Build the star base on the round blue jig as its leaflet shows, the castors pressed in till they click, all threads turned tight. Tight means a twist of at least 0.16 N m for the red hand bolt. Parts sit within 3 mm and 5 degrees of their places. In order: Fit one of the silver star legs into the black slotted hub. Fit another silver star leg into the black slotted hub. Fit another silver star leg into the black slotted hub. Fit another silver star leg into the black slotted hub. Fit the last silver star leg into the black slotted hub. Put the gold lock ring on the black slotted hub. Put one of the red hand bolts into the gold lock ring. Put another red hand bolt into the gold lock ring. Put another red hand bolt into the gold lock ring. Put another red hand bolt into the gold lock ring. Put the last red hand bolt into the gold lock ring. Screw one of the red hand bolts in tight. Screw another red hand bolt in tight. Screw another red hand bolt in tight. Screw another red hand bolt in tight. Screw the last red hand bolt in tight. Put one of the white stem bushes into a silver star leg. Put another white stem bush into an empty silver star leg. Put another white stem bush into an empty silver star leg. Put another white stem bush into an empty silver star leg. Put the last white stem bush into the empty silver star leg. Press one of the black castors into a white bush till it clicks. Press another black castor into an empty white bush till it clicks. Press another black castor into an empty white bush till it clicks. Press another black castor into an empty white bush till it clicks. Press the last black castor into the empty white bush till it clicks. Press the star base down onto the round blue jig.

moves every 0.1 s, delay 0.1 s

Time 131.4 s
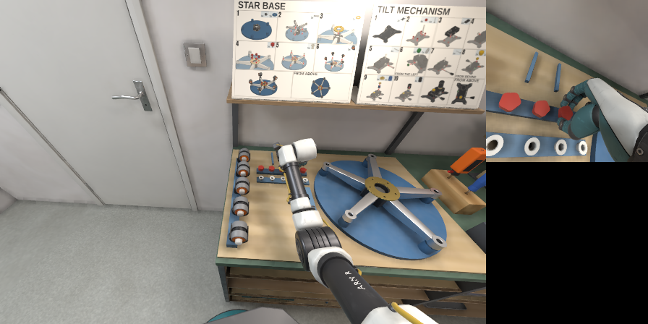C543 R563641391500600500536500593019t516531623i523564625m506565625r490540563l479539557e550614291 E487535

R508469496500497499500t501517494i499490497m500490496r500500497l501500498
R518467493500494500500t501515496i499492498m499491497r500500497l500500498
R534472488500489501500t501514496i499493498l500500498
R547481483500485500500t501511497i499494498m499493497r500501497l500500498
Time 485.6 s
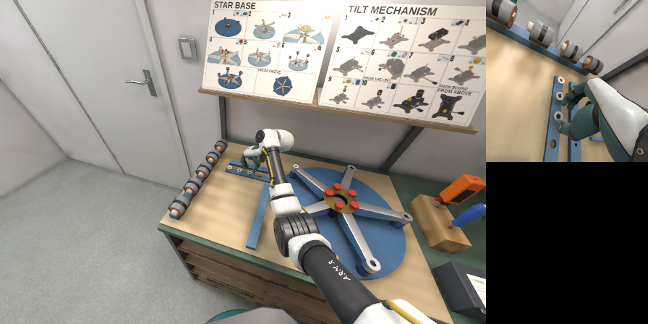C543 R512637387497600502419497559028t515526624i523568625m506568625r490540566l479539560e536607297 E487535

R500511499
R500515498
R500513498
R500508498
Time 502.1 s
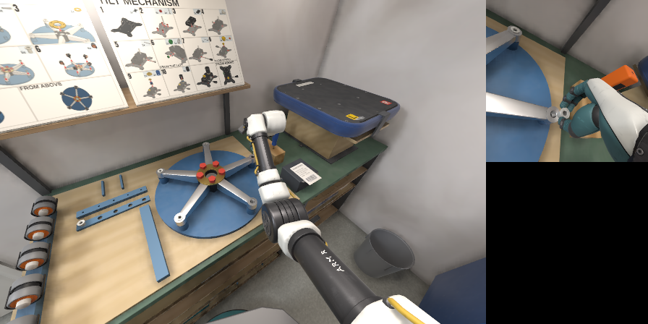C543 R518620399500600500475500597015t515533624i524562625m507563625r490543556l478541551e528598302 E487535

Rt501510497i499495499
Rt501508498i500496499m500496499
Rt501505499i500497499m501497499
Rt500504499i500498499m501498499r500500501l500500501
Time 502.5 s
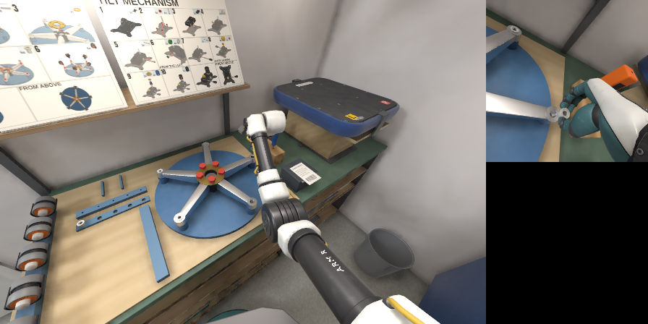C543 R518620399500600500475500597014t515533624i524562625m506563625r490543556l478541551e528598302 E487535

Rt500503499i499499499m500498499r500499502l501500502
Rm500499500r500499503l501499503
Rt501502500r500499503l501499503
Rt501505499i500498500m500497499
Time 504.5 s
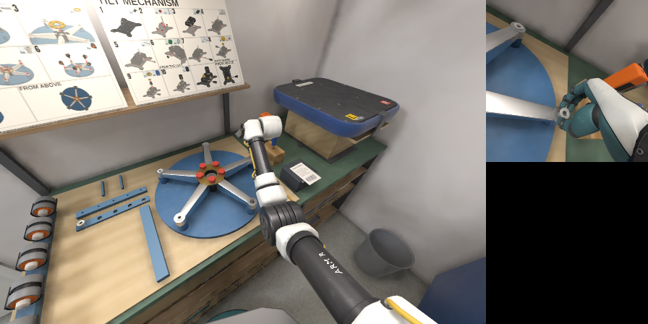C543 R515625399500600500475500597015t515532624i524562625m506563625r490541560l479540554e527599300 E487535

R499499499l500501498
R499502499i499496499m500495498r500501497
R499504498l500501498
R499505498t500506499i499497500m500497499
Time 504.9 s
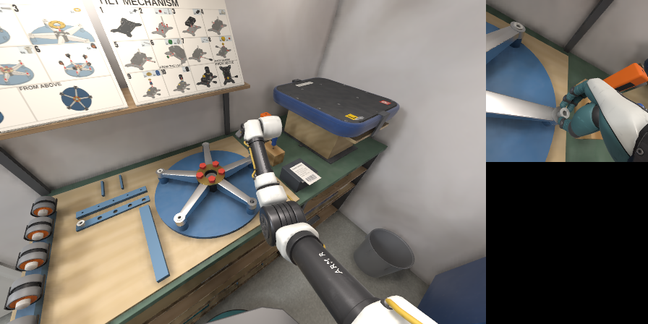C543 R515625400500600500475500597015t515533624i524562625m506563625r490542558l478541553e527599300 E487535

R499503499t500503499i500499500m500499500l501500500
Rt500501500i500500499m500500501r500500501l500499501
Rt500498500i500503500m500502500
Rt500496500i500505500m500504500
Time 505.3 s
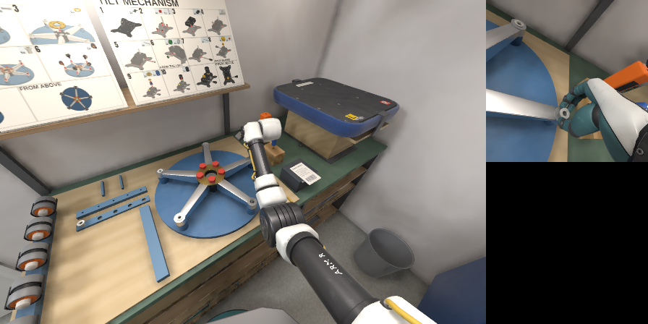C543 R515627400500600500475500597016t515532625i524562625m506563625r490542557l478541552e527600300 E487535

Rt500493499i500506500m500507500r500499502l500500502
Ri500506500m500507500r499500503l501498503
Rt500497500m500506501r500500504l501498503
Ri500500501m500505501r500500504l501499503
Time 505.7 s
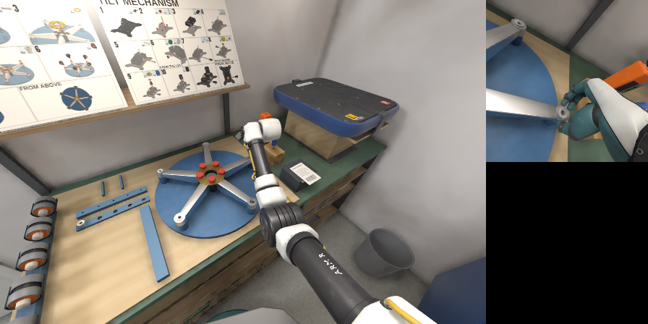C543 R515627400500600500475500597028t515526624i524569625m506568624r490542560l478540554e527600300 E487535

R500494498t501504500i500500501m500500501r500498505l501500504
R500484497t502513497i499495499m500494499r500499502l500500502
R499476494t502523493i499490497m500488496r500500498l500501498
R497473490501501500500t500496501i500499500m500499500r500500501l500500501
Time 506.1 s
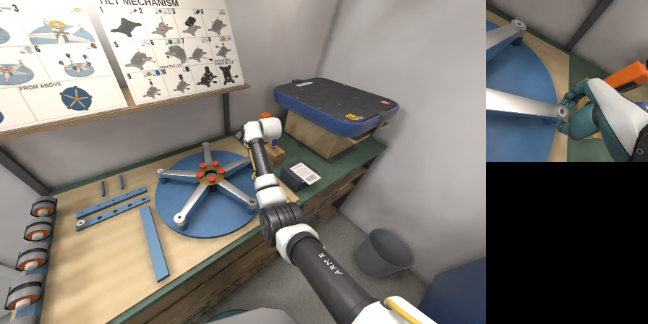C543 R515625399500600500475500597024t515530624i523569625m506569625r490540565l479539558e527600300 E487535

R497481489
R498489494r500500502l500500502
R500496498r500500501l500500501
hold
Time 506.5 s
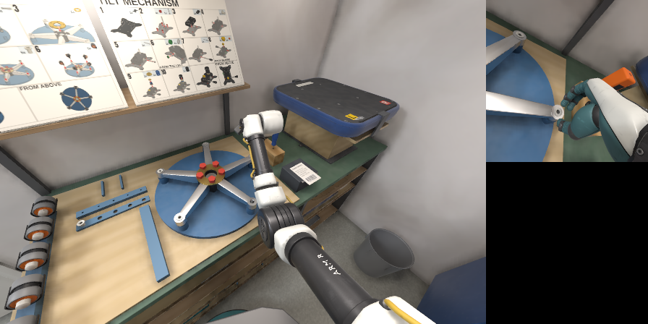C543 R515618396500600501476499597025t515527624i523567625m506567625r490541565l478539559e526600300 E487535

hold
hold
B498506503
B496517508
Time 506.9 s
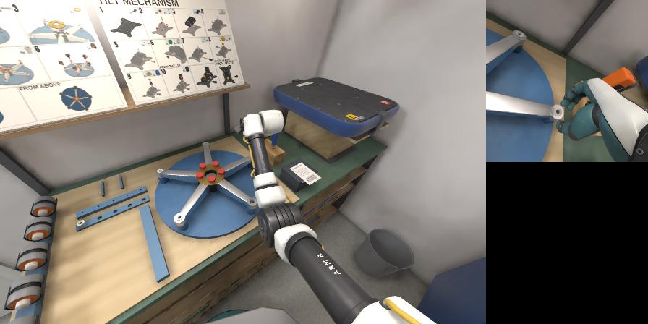C543 R515618396500600501476499597027t515526625i523567625m506568625r490540566l478539559e526600300 E487535

B492530514
B489541520
B486550524
B485556527
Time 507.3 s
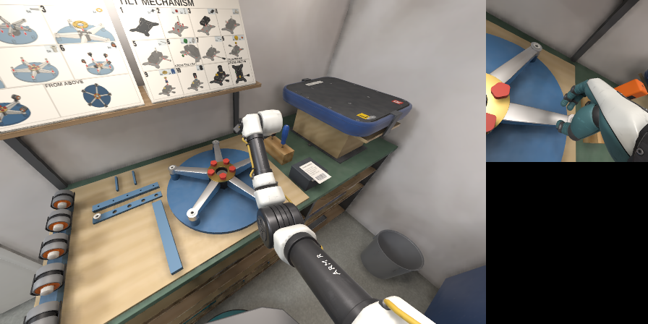C543 R514618396500600500476500597027t515526625i523567625m506568625r490540566l478539559e524600299 E487535

B485557528
B484557528
B485554526
B487547523
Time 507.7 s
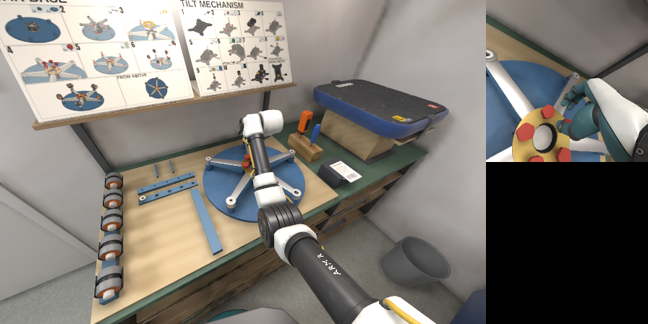C543 R515618396500600501476500597027t515526625i523567625m506568625r490540566l478539559e526600300 E487535

B490538519
B492528514
B496516508
B498508504
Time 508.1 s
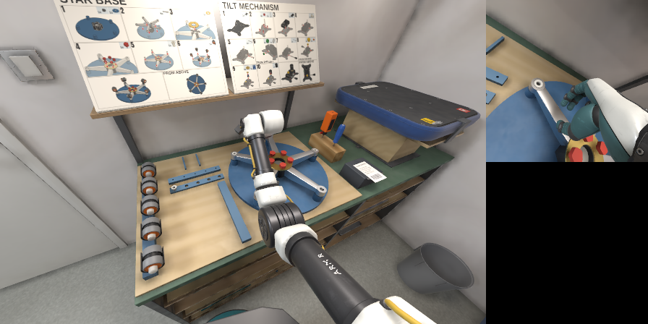C542 R516618397500600501476499597027t515526625i523567625m506568625r490540566l478539559e527600300 E487535

B499512506
B498525512
B497539519
B495551525
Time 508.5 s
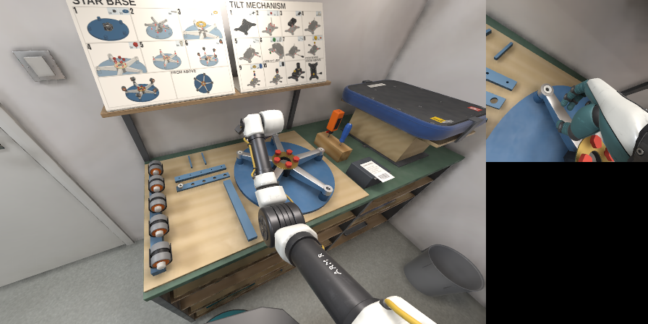C543 R514618396499600500476500597027t515526625i523567625m506568625r490540566l478539559e523600299 E487535

B494558528
B494562530
B494561530
B494557529
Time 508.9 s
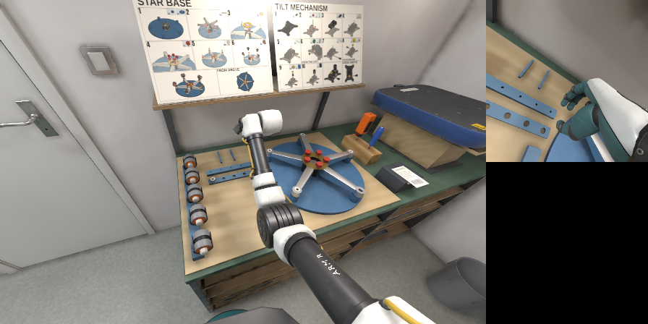C543 R514618396500600501476499597027t515526625i523567625m506568625r490540566l478539559e525600300 E487535

B495551526
B496541521
B497528514
B498514507
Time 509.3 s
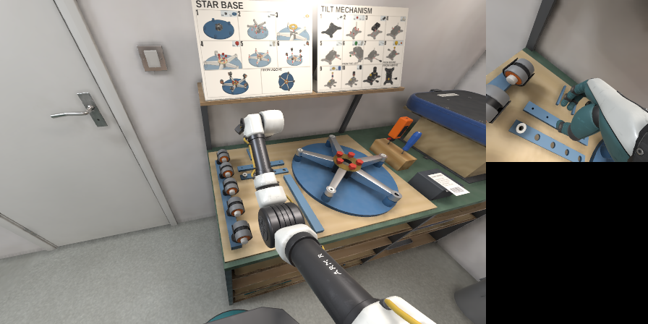C542 R516618396500600501476499597027t515526625i523567625m506568625r490540566l478539559e527600300 E487535

hold
hold
hold
hold
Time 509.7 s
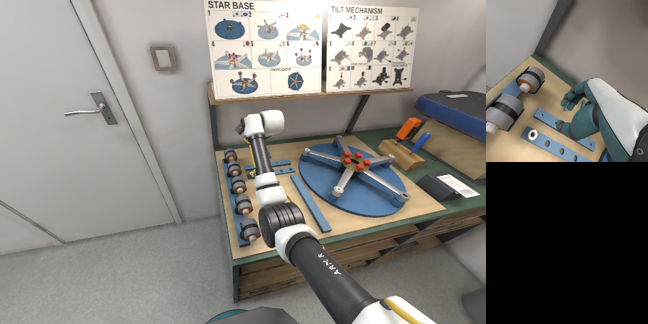C543 R516618396500600501476499597027t515526625i523567625m506568625r490540566l478539559e526600300 E487535

hold
hold
hold
hold
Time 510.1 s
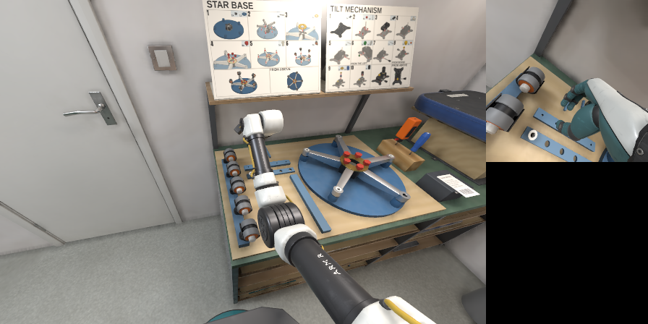C543 R515618396500600501476499597027t515526625i523567625m506568625r490540566l478539559e526600300 E487535

hold
hold
R499507493
R498517487501501500500
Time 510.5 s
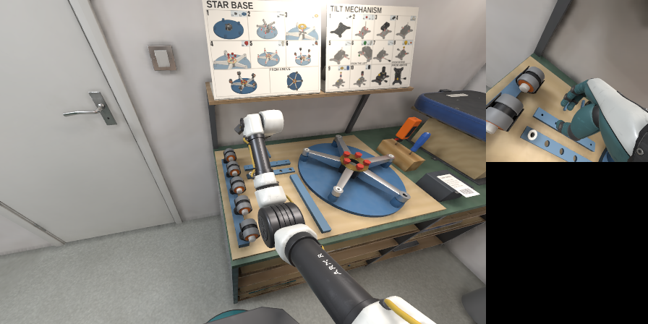C543 R515618396500600501476499597027t515526625i523567625m506568625r490540566l478539559e526600300 E487535

R498532480
R497539476501501500500
R498536478501501500500
R498525483501501501500
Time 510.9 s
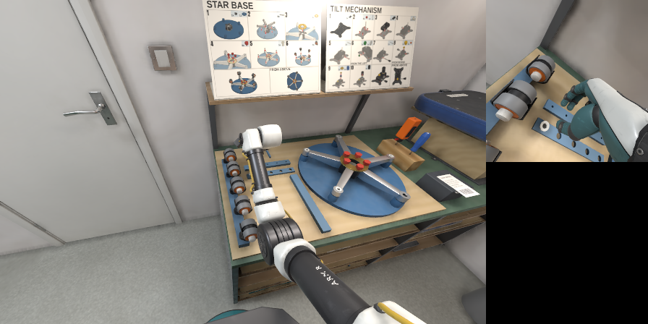C543 R514630390500600502477498597027t515526625i523567625m506568625r490540566l478539559e525610292 E487535

R499512491
hold
hold
hold
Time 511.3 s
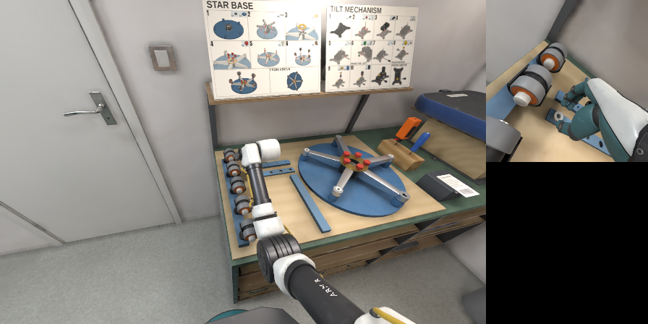C543 R514637385499600503478497598027t515526625i523567625m506568625r490540566l478539559e525615286 E487535

R499504499500500499500
R499510499
R499514499
R500512499
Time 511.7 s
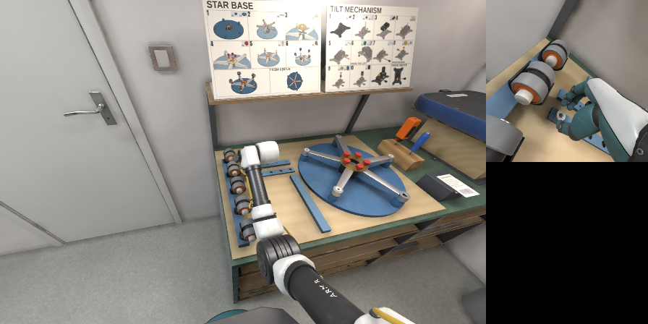C543 R514640385500600502478498598027t515526625i523567625m506568625r490540566l478539559e525616286 E487535

R500507499
hold
hold
Rt500505500i500495500m500496500
hold
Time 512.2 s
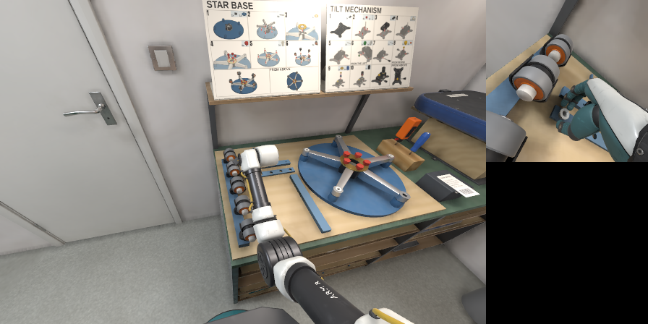C543 R514643386500600502478498598027t515526625i523567625m506568625r490540566l478539559e526617285 E487535

Rm500496500
Rt501511497i500496499m500496499r500500499l501500499
Rt502520493i499491497m500492497r500500497l501500497
Rt502521493i499490497m500491496
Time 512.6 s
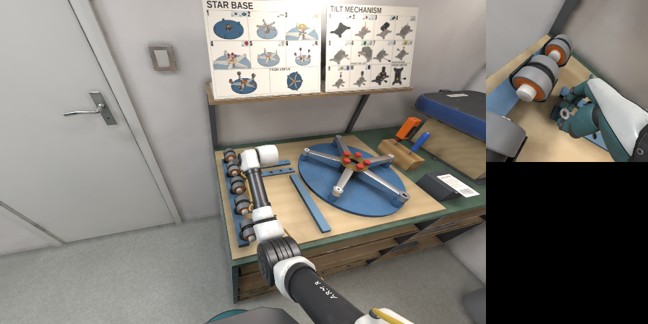C543 R514643386500600502478498598017t516531624i524563625m506563625r490540566l479539559e526617285 E487535

R499496499t501517494i499492497r500500497l501500497
R499488499t500510497i499496499r500500497l501501497
R500478499500501500500t499505499i499500500m500495499
R504468498500502500500t498502500i500501501m500497499r500500497l500500498
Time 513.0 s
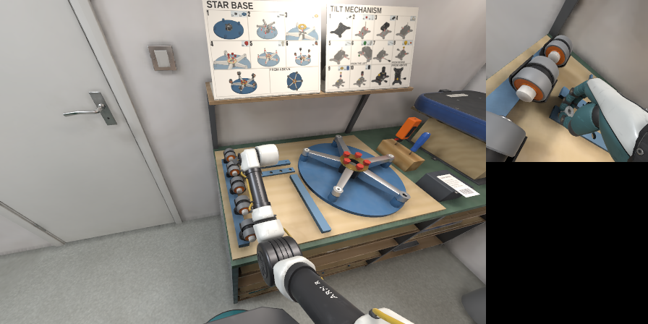C543 R514642386500600502478498598004t517540622i523556623m506562624r490540562l479539555e526616285 E487535

R510464496500504500500t498500500i500502501m500498499l500500498
R525469492500509500500t499498500i501502501m500498499r500501497
R539479488500515500500t499498500i500503500m500499499r500501499l500501499
R548487486500518500500i500501500m500498500l500501501
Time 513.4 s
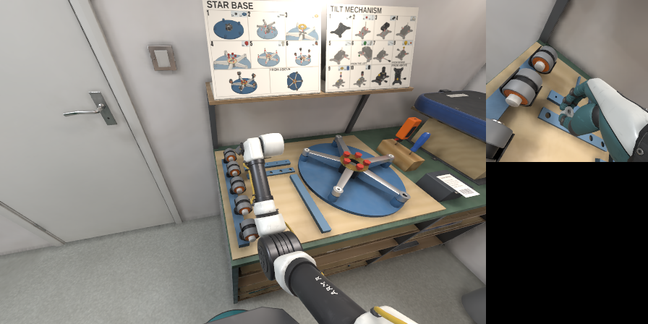C543 R519629384500600503485497599008t516538623i523559625m507562625r490541559l479540553e527615287 E487535

R552491485499520499500m500499500r499500502l500500502
R553492485499520500500t500500501r500500503l500500503
R552493486500520500500r500500503l500499502
R552493485500520499500l500499502
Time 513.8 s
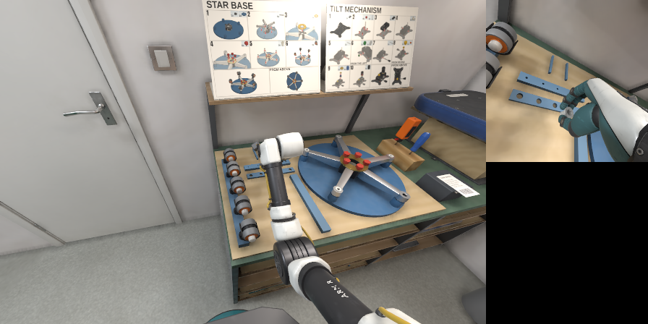C543 R539626379500600502512498599010t516536623i523560625m507562625r490541560l479540554e538619286 E487535

R551493485499519499500r500500502
R552493485499519500500l501500501
R552493486500520500500l501500501
R552493485500520500500t500500499r500500501
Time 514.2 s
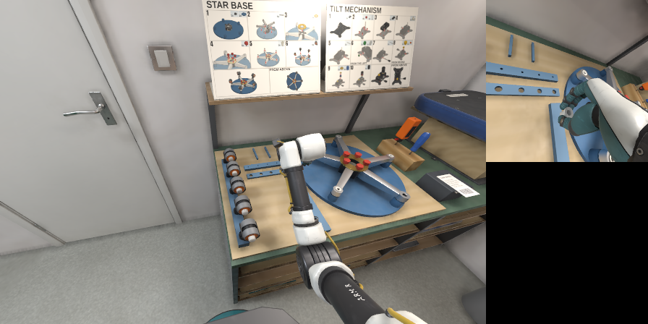C543 R561623373501600502539498592010t516536624i523560625m507562625r490541563l478539556e553620283 E487535

R552492485500520500500m500500501l500500501
R552493485499520500500
R552493485499519500500t499497501i500502501
R552493485500519499500
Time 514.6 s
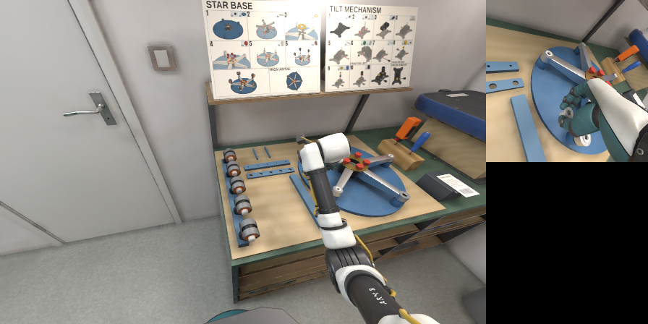C543 R582621367501600501563499578010t516536623i523560625m507562626r490541564l479539558e570618280 E487535

R552493485500520499500m500500499
R552495485500520500500
R552496485500520500500
R552497485500520500500
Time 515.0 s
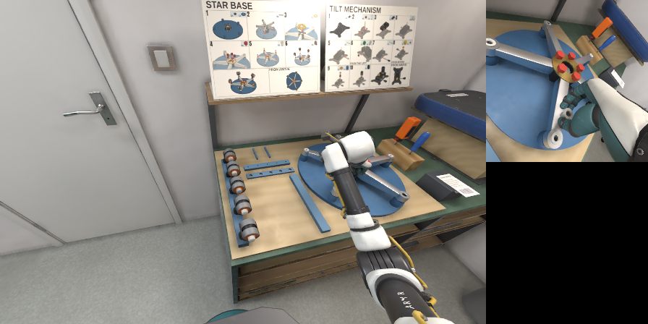C543 R604620361501600501582499557014t515533625i523562626m507562625r490541564l479539558e586611276 E487535

R552498485500520500500
R552498485500520500500
R552498485500519500500
R552497485500519500500
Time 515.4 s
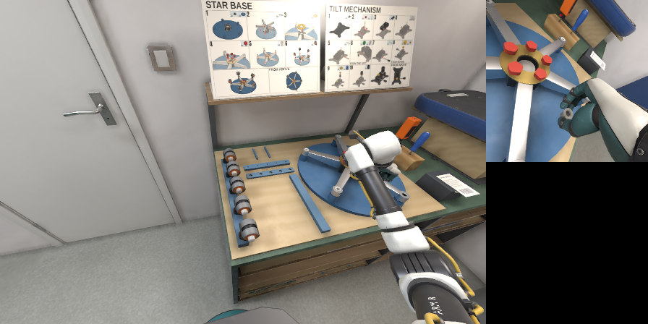C543 R626619356501600500595499532014t515532625i523562626m507562625r490541564l479539558e599602272 E487535

R552497485500519500500
R551497485500520500500
R548499486500519500500
R536503489500514499500
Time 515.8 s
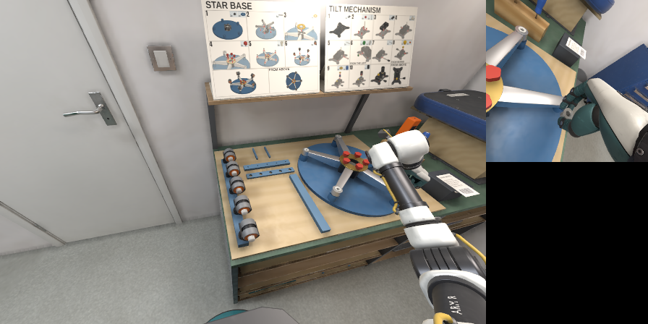C542 R647619350500600500600500505014t515532625i523562626m507562625r490541564l479539558e604595272 E487535

R522508492500508499500
R508506495500504499500
R502501498
hold
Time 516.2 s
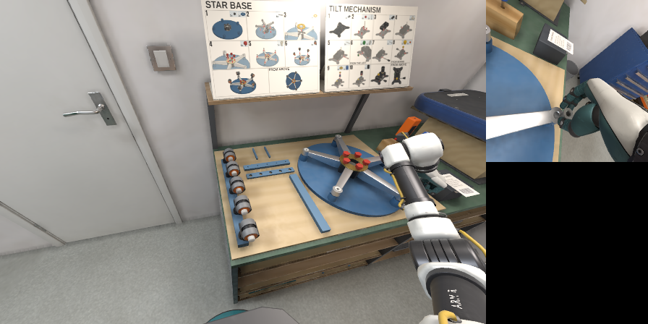C543 R658622347500600500599500490014t515533625i523562626m507562625r490541564l479539558e604593275 E487535

hold
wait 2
R498498498
hold
R498497498
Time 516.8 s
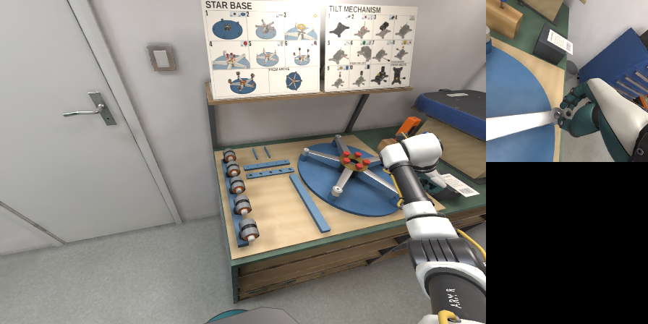C543 R658622347500600500599500490014t515533625i523562626m507562625r490541564l479539558e603593275 E487535

R499497498
hold
hold
R499500500
R500502502
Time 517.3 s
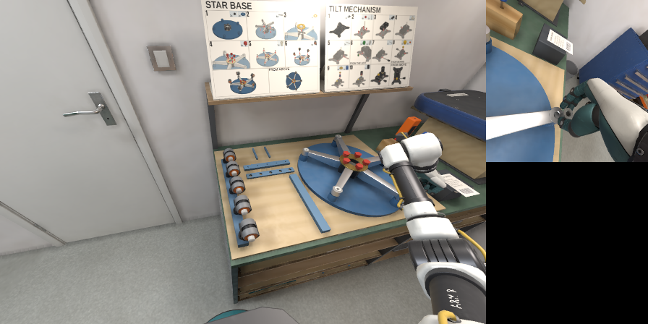C543 R658622347500600500599500490014t515533625i523562626m507562625r490541564l479539558e603593275 E487535

R500504503
R500503502500500500500
R499503501
R500501499
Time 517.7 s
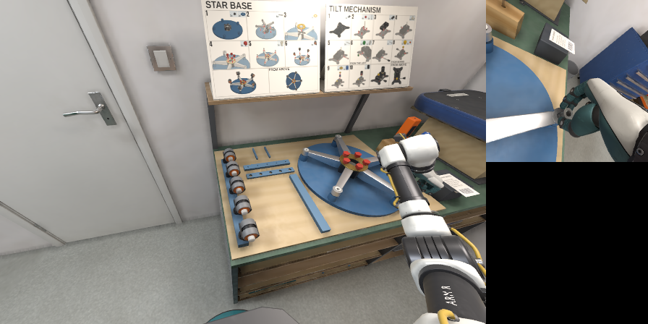C543 R658624348500600500599500490014t515533625i523562626m507562625r490541564l479539558e601594277 E487535

R500501498
R499501498
R499502499
R499502499
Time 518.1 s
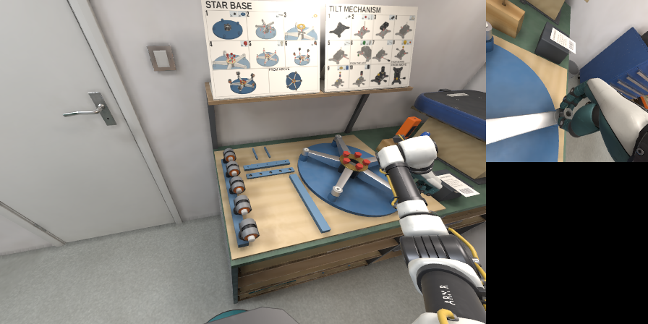C543 R659625348500600500599500490014t515533625i523562626m507562625r490541564l479539558e601594278 E487535

hold
hold
hold
hold
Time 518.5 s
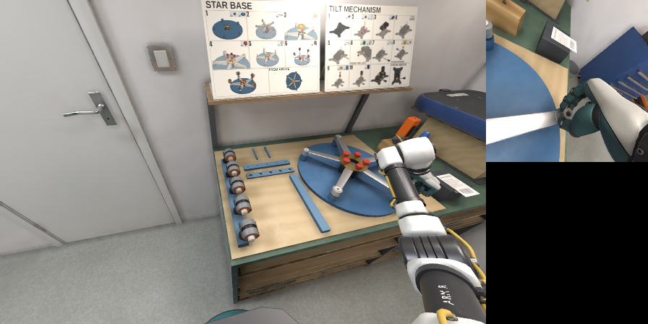C543 R659626349500600500599500490014t515533625i523562626m507562625r490541564l479539558e601595278 E487535

hold
R499500498
R499501498r500499501
Rt500498500i501502500m500502501l500500501
Rt500495500i501505500m500505501r500500502
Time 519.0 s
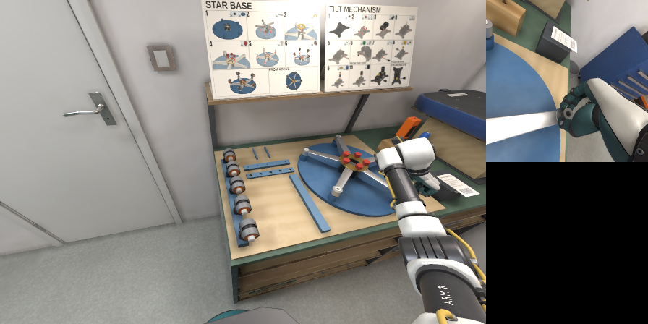C543 R659627348500600500599500490014t515532625i523562626m507562625r490540564l479539558e601595277 E487535

Rt500493500i500507500m500507501l500500502
hold
Rm500506501
hold
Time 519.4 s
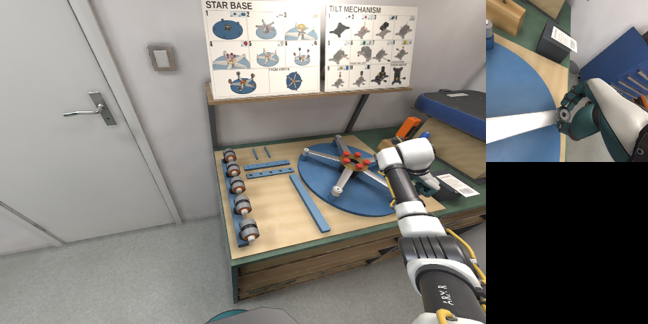C543 R659627348500600500599500490027t515526625i523569626m506566625r490541566l478539560e601595278 E487535

Rm500505501
R498498498t500495500i500504500m500509501
R496492499500499500500t500483500i500516500m499522500
R490486501500496500500t500482500i500517500m499526499
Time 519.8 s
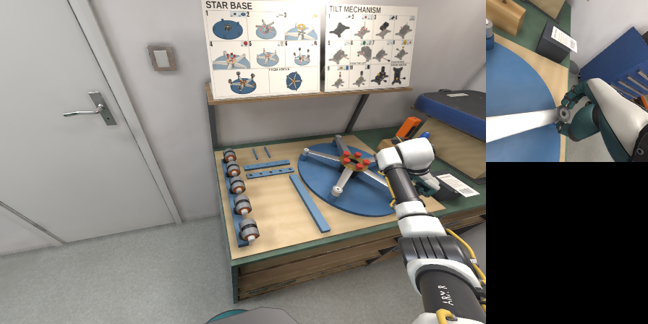C543 R658627348500600500599500490035t515523625i523572626m506574626r490541566l478539560e601595277 E487535

R476484505500490499500m500511499
R461488508500485498500m501500500
R451492512500483498500m501495501
R447493513500483498500
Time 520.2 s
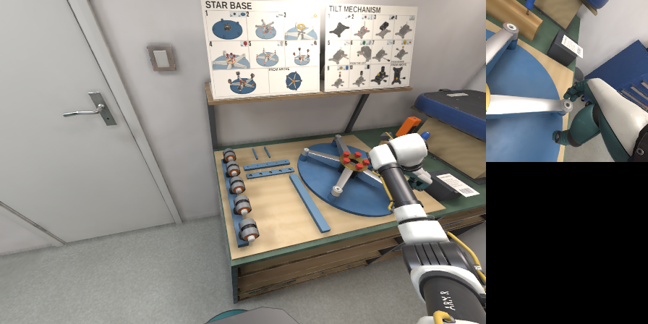C543 R647622351502600500600498505066t515507625i523587626m506590625r490541566l478539560e602597274 E487535

R446494514500484498500
R447495514501486498500
R447495515501488498500
R447494515501490497500
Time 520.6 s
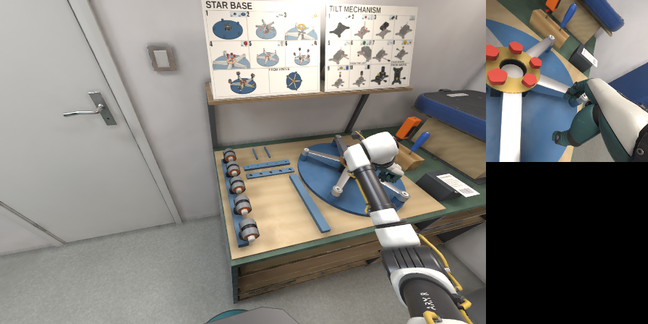C543 R626621358505600501596494526066t515506624i523587626m507588626r490541566l478539560e595604275 E487535

R447494515502492496500
R447495515502494496500
R448495515502497496500
R447494516502500496500
